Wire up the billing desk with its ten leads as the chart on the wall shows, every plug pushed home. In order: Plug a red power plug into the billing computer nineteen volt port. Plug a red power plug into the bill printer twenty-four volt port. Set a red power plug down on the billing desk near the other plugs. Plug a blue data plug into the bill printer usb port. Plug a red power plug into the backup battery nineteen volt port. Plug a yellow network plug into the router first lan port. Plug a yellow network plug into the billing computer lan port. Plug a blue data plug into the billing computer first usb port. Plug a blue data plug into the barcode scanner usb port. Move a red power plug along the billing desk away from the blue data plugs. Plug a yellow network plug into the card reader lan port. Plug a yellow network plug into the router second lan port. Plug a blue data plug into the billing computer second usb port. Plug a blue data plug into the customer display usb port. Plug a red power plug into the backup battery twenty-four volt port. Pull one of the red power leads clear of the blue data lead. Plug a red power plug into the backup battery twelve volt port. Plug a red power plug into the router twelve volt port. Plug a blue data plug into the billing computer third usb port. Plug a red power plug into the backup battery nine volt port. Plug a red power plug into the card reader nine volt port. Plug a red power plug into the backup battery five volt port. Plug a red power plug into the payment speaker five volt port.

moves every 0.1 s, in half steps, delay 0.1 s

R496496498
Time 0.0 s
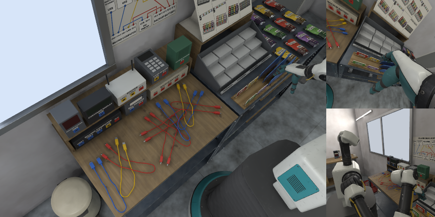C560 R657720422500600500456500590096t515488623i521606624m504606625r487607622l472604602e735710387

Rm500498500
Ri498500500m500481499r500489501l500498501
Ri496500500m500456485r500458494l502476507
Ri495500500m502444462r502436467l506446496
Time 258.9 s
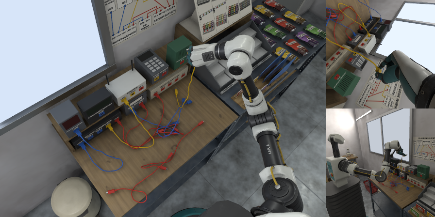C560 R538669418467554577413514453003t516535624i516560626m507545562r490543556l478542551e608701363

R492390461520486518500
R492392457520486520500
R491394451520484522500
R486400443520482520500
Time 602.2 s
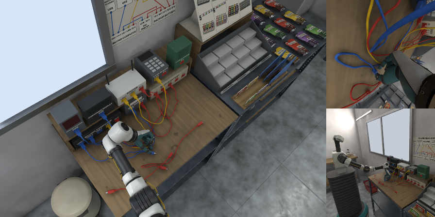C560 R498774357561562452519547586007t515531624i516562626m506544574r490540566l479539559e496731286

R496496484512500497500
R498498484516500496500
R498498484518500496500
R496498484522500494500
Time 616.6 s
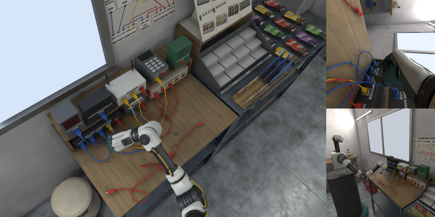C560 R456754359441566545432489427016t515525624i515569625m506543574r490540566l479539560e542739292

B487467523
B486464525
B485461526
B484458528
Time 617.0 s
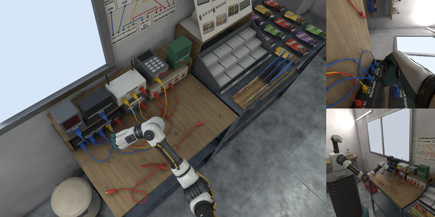C560 R459754362437566541438489423016t515525624i515569625m506543574r490540566l479539560e550739301

B483457529
B483456530
B483454531
B482453532
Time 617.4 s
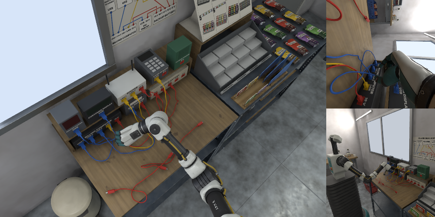C560 R463754364434566536444489418016t515525624i515569625m506543574r490540566l479539560e556739309

B482454532
B482454531
B483454531
B483455530
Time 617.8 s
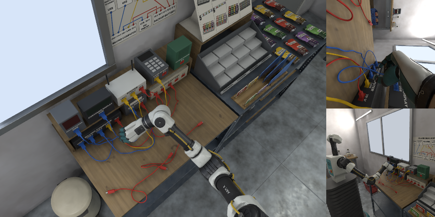C560 R467754368431566530452489413016t515525624i515569625m506543574r490540566l479539560e565739322

B483457529
B484458529
B485461527
B486463525
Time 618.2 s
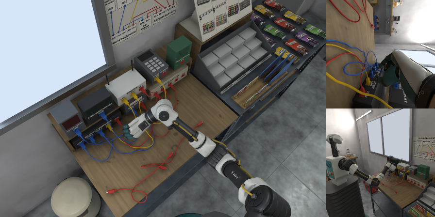C560 R470754372429566524460489409016t515525624i515569625m506543574r490540566l479539560e572739334

B487466523
B488470521
B489474518
B491477516
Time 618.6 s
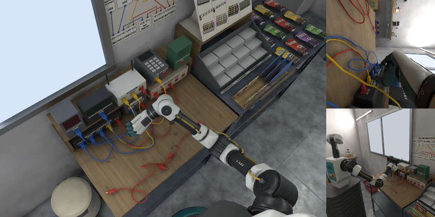C560 R473754375428566519466489407016t515525624i515569625m506543574r490540566l479539560e577739345

B492480513
B494485510
B495489508
B497493505
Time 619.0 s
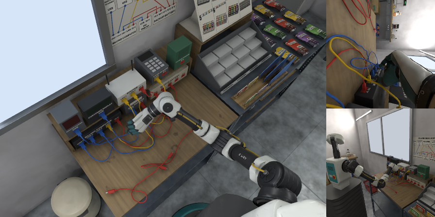C560 R474754377427566516469489405016t515525624i515569625m506543574r490540566l479539560e580739352

hold
hold
hold
R496484480i500499500
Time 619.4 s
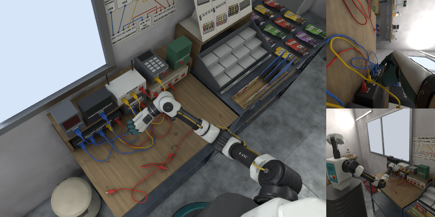C560 R474754377427566516470489405016t515525624i515569625m506543574r490540566l479539560e580739352

R494472460500498500500t500506499i501493499m500500499r500500499l500500499
R488462437502494500500t500502500i500498500m500500501r500501500l500499500
R482458421502490498500t500507499i501493499m500500499r500500499l500500499
R477458406502486498500t500499501i500502501m500500501r500500501l501500500
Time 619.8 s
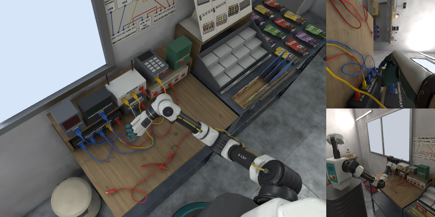C560 R472749368427566514472490405011t515528624i515565625m506543574r490540566l478539559e579741350

R474462396502484498500i500502500
R473468394504482498500
R475472392504480498500
R475480390504478498500
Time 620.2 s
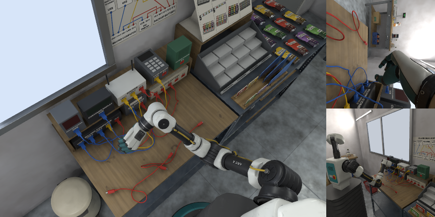C560 R467742347426567507483492402012t515528625i516566625m506543575r490540566l479539559e568745339

R473488390504476498500
R473496390504474498500
R473508394506472495500
R476526402506468495500
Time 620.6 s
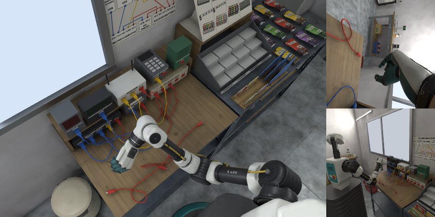C560 R461741325427569496500495400013t515527625i516567625m506543575r490540567l479539559e556746322

R480546418508466497500
R487564445506468499500
R493574469504476500500
R499572486502486498500
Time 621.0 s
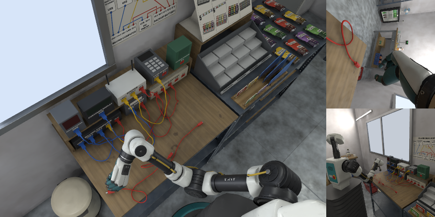C560 R458752310431570484523499403013t515527625i516567625m506543575r490540567l479539559e548744309

R501562492
R502544496
R502530496
R502516498
